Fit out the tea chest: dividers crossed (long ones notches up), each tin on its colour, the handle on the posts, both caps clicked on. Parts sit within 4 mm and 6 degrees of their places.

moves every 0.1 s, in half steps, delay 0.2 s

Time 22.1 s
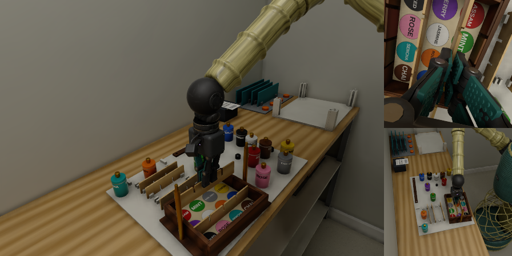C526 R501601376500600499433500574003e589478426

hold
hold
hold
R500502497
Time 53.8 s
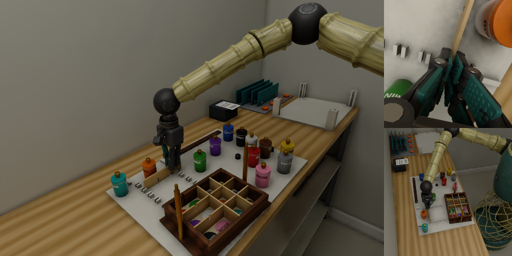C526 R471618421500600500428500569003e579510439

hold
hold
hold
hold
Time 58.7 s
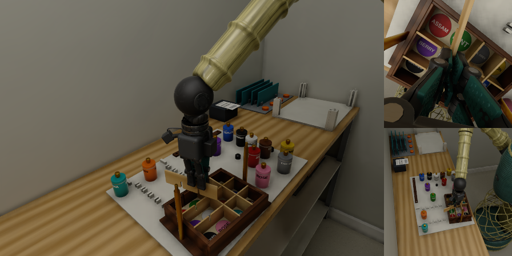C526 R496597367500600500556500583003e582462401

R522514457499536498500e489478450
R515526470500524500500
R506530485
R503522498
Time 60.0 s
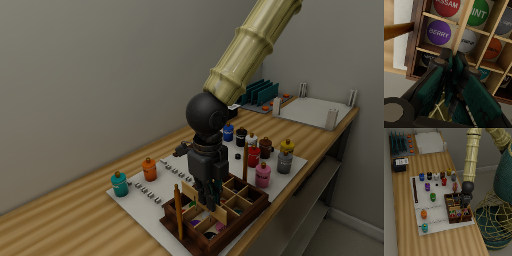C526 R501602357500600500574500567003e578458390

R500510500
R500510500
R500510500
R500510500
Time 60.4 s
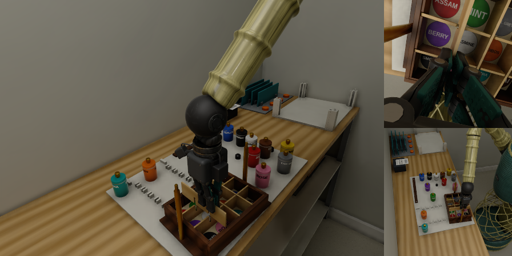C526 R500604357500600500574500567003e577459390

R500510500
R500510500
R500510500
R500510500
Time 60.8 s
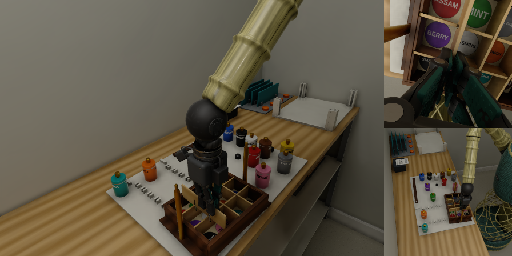C526 R500606358500600500574500567003e575460389

R500512500
R502512499
R502510499e495508507
R500510500e495508507
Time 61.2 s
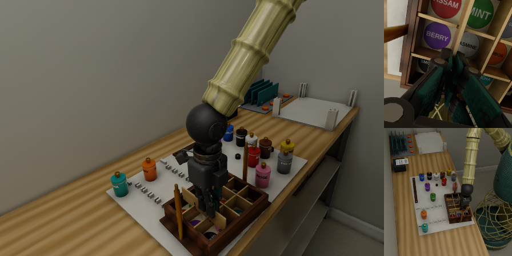C526 R500609358500600500574500567003e573461389

R500510500
R500510500
R499510498
R500510500
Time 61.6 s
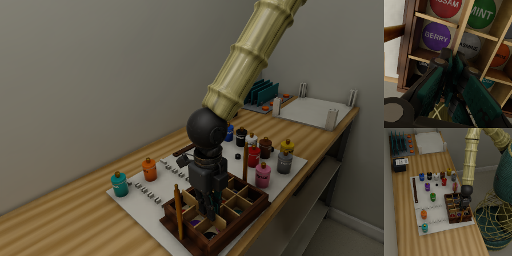C526 R500611358500600500574500567003e572462390

R500510500
R500510500
R500510500
R500510500
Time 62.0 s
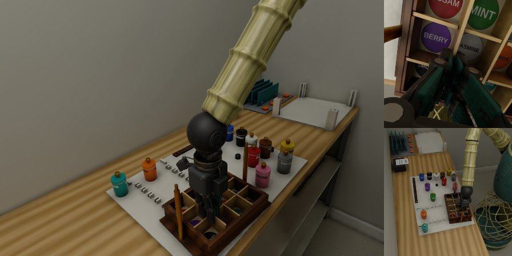C526 R500613358500600500574500567003e571463389

R500508500
hold
hold
hold
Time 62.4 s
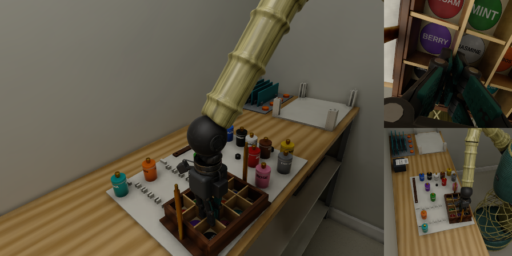C526 R500615358500600500574500567003e570464389

R500502500500500500510
hold
hold
hold
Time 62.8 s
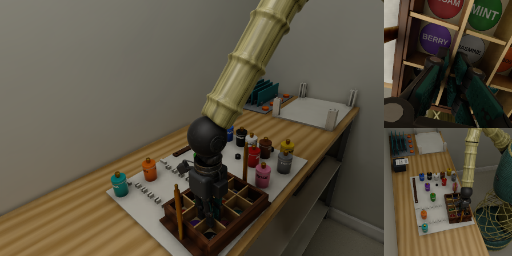C526 R500616358500600500574500567016e569464388

R502490499
R502474499
R508448504
R523422510e563462524
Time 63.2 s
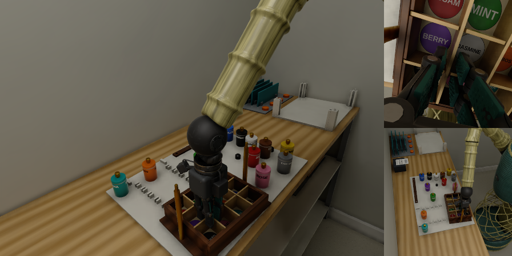C526 R500614357500600500574500567016e570464388

R543414519500500500528
R568426531
R581438538
R586444541e605462536
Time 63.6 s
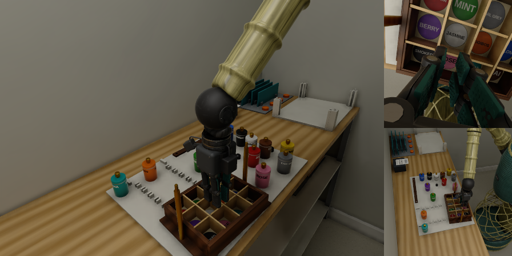C526 R509597362499600501574500567032e587453393

R584446548e610470543
R579448558e610478543
R573446567e613484543
R564446574e612492541
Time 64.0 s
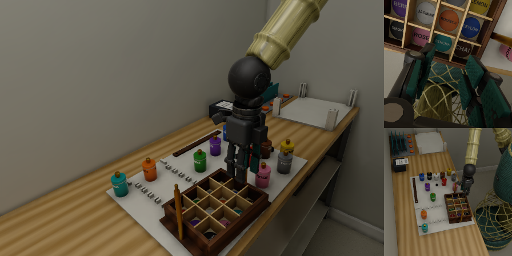C526 R525587370499600500574501567044e605447399

R555448579e605498539
R545454579e593504536
R538472577e576510534
R537500575e555516533
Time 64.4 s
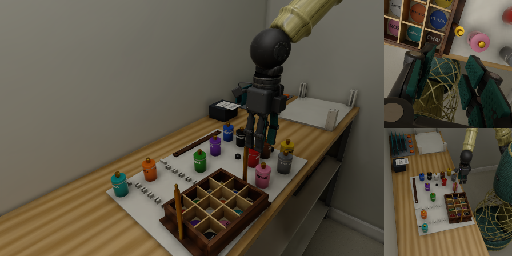C526 R538575386499600500574501567044e629445408

R528532562e524518530
R517562538e485518522
R505586516e452518517
R499598506e433520512
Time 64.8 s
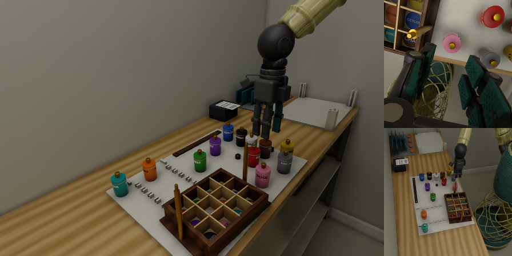C526 R546580400499600500574501567044e640449417

R500588500e435518508
R500562500
R500534500
R502514499
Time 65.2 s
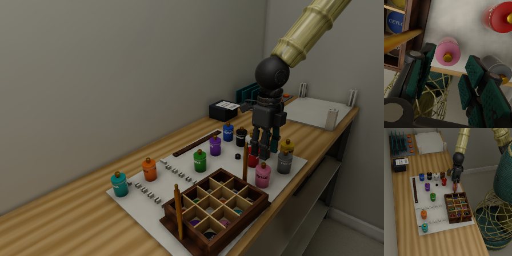C526 R546598401500600500574500567044e627453419

hold
hold
hold
hold
hold
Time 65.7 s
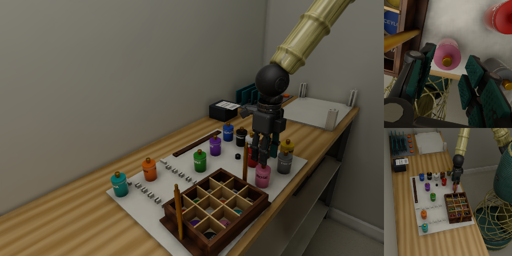C526 R546599401500600500574500567044e626453419

R499498498
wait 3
R502514499
R503528498
R502536499
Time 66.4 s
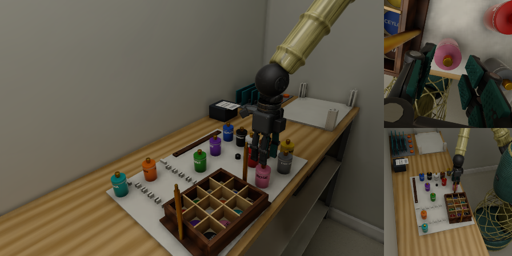C526 R546599401500600500574500567044e625453419

R500534500500502500485e474512506
R502522499
R502508499500500500500
R499502498
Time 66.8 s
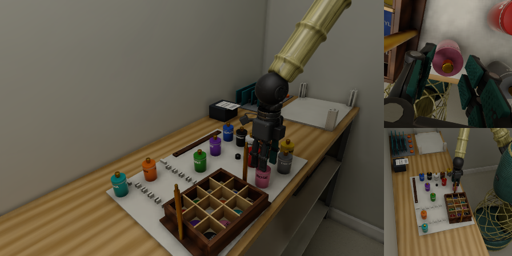C526 R546607401500600500574500567030e620456419

R499500498500500500471
hold
hold
hold
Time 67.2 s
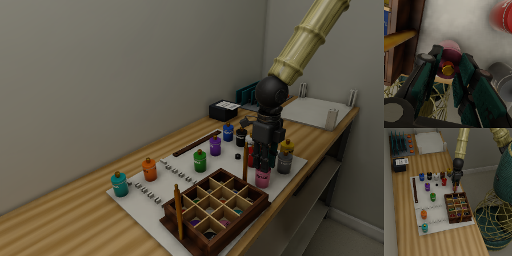C526 R546607400500600500574500567011e619456419

R499496498
R499484498
R500464497
R500438487
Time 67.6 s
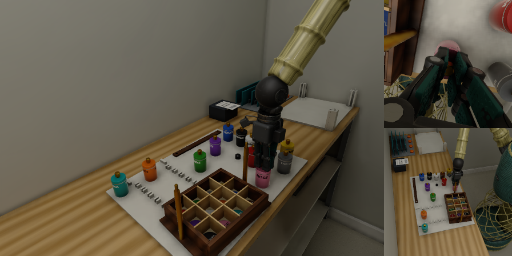C526 R546607400500600500574500567011e620455419

R500422472e552474482
R498430443e533470471
R498454417e503470459
R495476400e473470450
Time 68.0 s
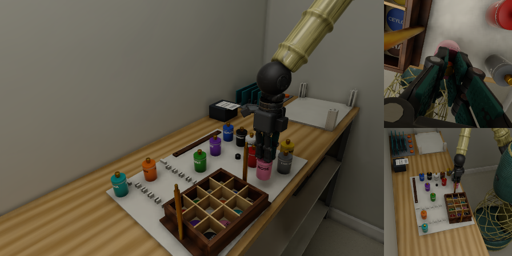C526 R546593396500600500574500567011e629449415

R488490395e455474446
R470496398e441482448
R453498405e430494451
R428496425e423506464
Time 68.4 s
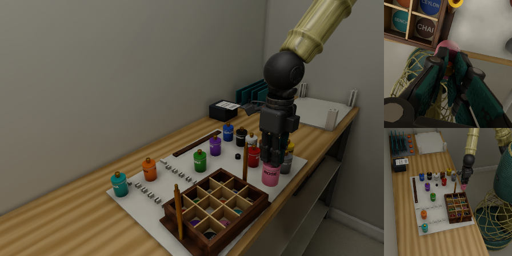C526 R545588378500600501574499567011e624444405

R408496442e419516475
R398498461
R396500472
R411500481
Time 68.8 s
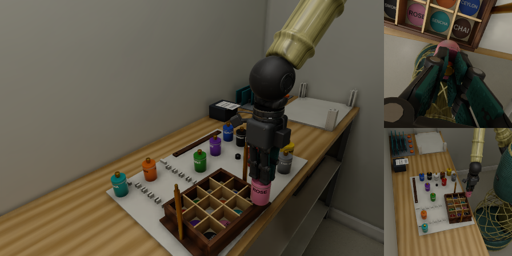C526 R528587361501600501574499567011e603446395

R433504487e451522496
R460514491
R482522496
R494516499
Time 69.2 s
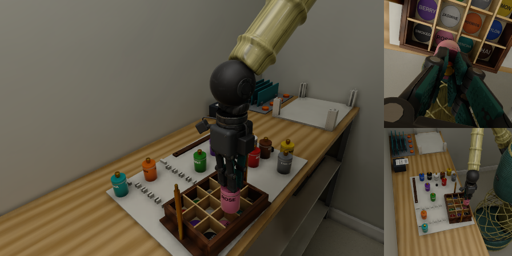C526 R512588357501600500574499567011e594449393

hold
R500500500
hold
hold
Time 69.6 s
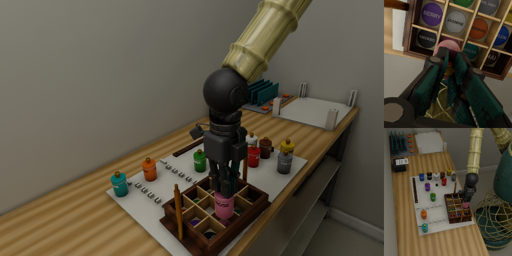C526 R510591357500600500574500567011e590451393

hold
R500506500
R501514502
R501526502
R501536502
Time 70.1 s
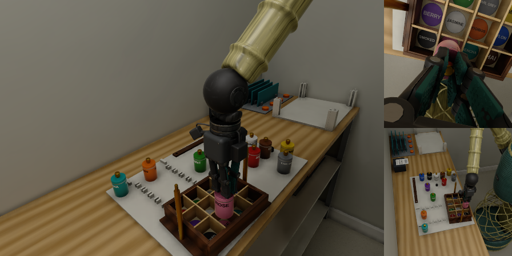C526 R510592357500600500574500567011e589451393

R500544500
R502544499e472518497
R502538499
R501528502
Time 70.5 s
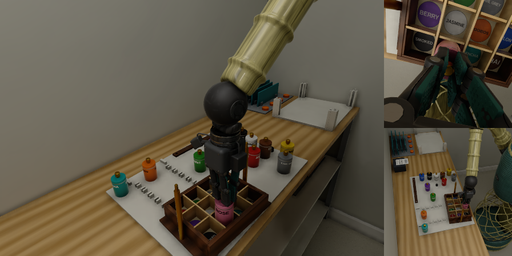C526 R510599357500600500574500567011e585453391

R500514500
hold
hold
hold
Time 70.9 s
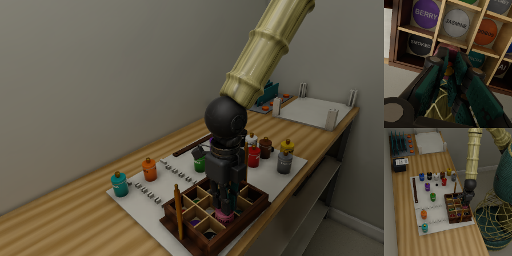C526 R510605357500600500574500567011e581456391

hold
R500500500
hold
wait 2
R500500500500500500517
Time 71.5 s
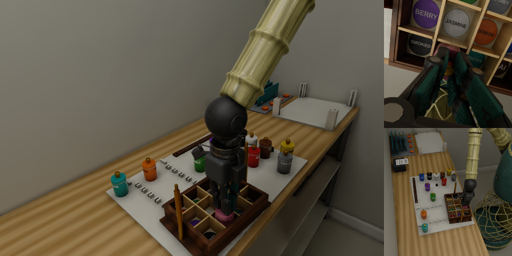C526 R510605357500600500574500567011e581456391

hold
hold
hold
R499492498
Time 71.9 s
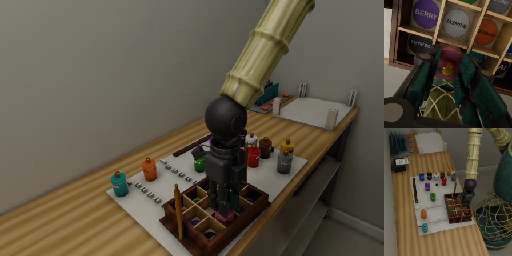C526 R510605357500600500574500567028e581456391

R499478498
R499456506
R496432518
R493426539500500500516e555486538
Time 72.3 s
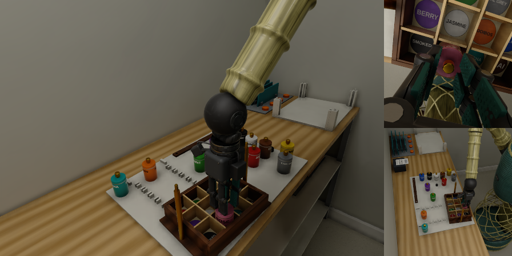C526 R510600357500600500574500567028e584454392

R487448567e545502554
R479476593e532518559
R476496605e519528559
R475506610e513532558
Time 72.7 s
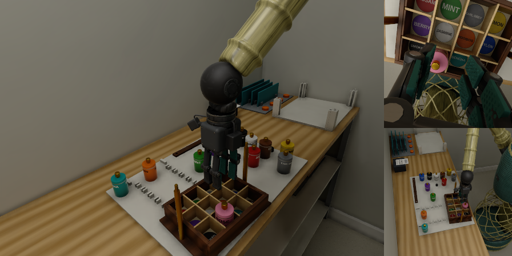C526 R507589370500600500574500567044e594454401

R474508612e511534555
R475510614e510536551
R474510612e509536549
R475508610e507536548
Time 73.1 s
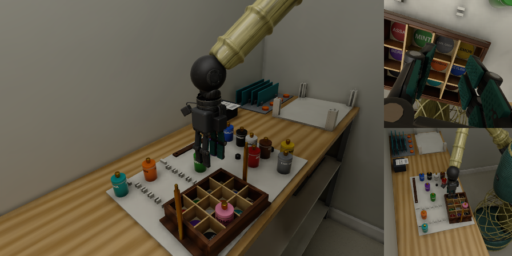C526 R502590394500600499574500567044e597461414

R476508608e505538545
R477512600e503538539
R482518581
R488528556
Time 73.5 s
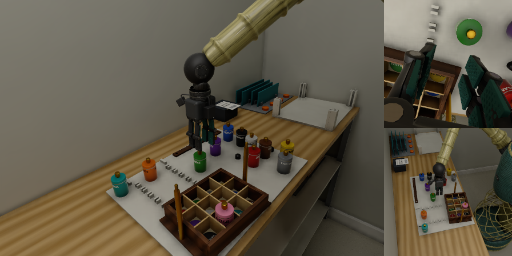C526 R497592415500600499574500567044e598468422

R493534526
R496532508
hold
R500504500
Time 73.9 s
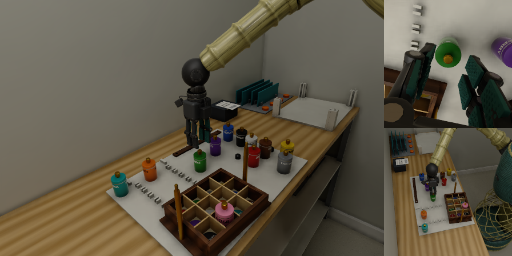C526 R495599425500600499574500567044e596475427

R502500499
hold
hold
R500514497
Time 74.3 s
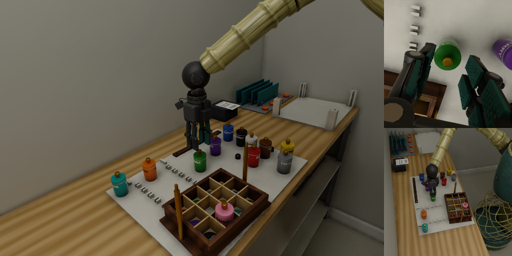C526 R495599425500600500574500567044e596475427

R503528498
R503536498e490518510
R500534500500498500485
R500522500
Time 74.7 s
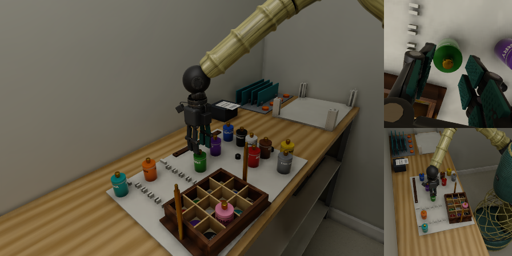C526 R496604425500600500574500567044e594477428

R500510500
hold
R499500498501500502471
hold
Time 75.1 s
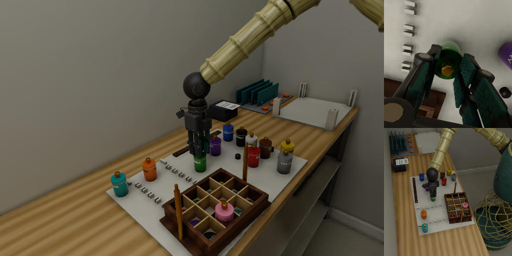C526 R496607425500600500574500567029e593479429

hold
hold
R502496499
R502482499
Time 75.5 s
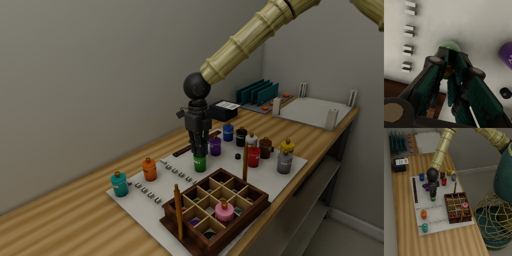C526 R495608425500600500574500567011e593479428

R499462496
R498438481
R498428458e518462478
R495442430
